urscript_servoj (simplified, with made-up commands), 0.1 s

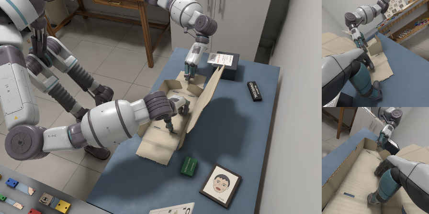R joints 74 44 -52 96 84 -67 -46, 722 -144 23, 8 0 -100, 14 99 1, 75, tips 21 10 153, 30 105 155, 6 105 154. L joints 71 45 -51 93 99 -66 -60, 689 138 7, 0 -19 -98, -3 98 -19, 29, tips 24 -23 135, 25 -90 135, 9 -54 93. Torso joints 433. Base. Camera 972 -713 881, -31 55 -78, 91 40 -8
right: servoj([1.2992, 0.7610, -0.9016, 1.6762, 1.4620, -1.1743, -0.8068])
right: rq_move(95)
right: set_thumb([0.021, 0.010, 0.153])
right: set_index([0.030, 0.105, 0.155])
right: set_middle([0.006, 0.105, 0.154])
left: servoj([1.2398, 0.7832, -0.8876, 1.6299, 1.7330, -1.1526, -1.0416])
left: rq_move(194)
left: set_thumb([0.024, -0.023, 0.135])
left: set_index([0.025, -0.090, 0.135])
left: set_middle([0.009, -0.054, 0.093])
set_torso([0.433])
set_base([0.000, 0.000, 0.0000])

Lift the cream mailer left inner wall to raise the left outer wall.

right: servoj([1.2728, 0.7575, -0.9071, 1.6564, 1.4493, -1.1420, -0.8216])
right: rq_move(127)
right: set_thumb([0.029, 0.019, 0.153])
right: set_index([0.029, 0.102, 0.155])
left: servoj([1.1823, 0.7764, -0.8145, 1.6040, 1.8550, -1.1283, -1.1461])
left: rq_move(225)
left: set_thumb([0.024, -0.026, 0.133])
set_torso([0.432])
set_base([0.000, 0.000, 0.0004])
